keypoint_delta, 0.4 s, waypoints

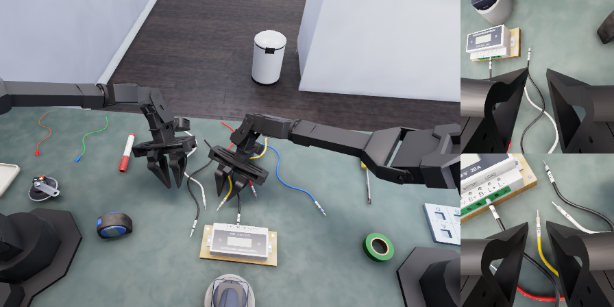R -9 593 309, -33 82 -47, -85 -4 53, 24. L -130 535 310, 21 79 -58, -93 34 14, 24. Camera 627, 1 80 60, 100 -1 0

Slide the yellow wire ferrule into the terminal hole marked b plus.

R499505500501500501501500501 L500500500500500500500500500
